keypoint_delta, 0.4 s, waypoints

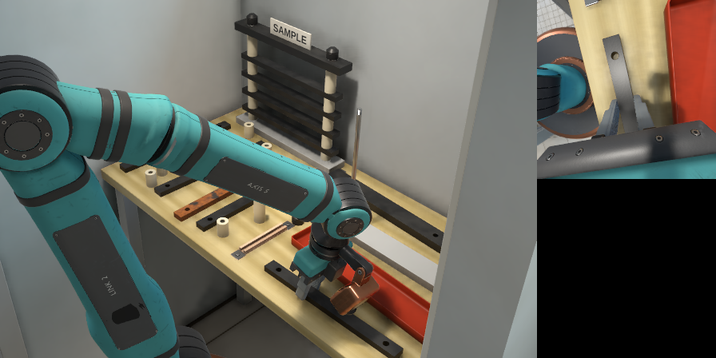R 80 929 966, -21 97 14, 71 6 70, 26. Camera 945, 0 57 82, 100 0 0

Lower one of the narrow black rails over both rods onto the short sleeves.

R504468505519502518482499482
